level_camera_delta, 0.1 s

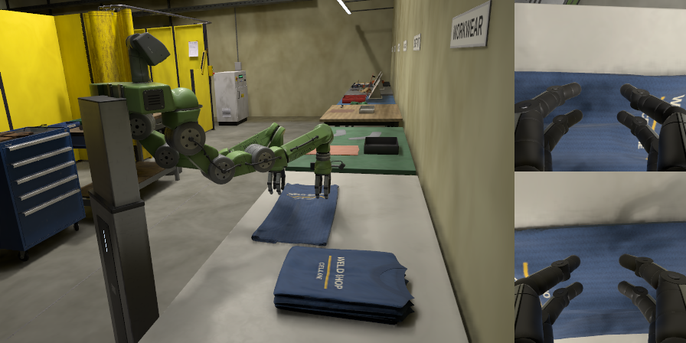R 253 562 1561, 0 100 0, -29 0 -96, 44, tips 19 -30 147, 18 30 147, -18 30 147, -18 -30 147. L 60 560 1637, 0 100 1, 29 -1 96, 44, tips 18 30 147, 18 -30 146, -18 -30 147, -18 30 146. Base. Camera 1448, -1 28 96, 100 5 0

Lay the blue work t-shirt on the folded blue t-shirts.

R504509505500500500501t500500500i500500500m500500500r500500500 L512510489499500499501t500500500i500500500m500500500r500501500 B500500500
